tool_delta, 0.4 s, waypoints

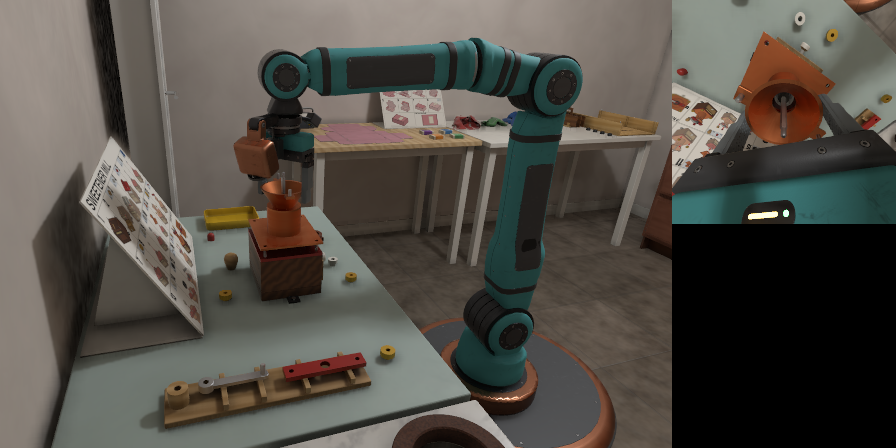R -92 306 871, 0 100 0, 90 0 -44, 91. Base. Camera 506, 2 39 92, 100 -4 0

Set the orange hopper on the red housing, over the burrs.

R500500509500500500490
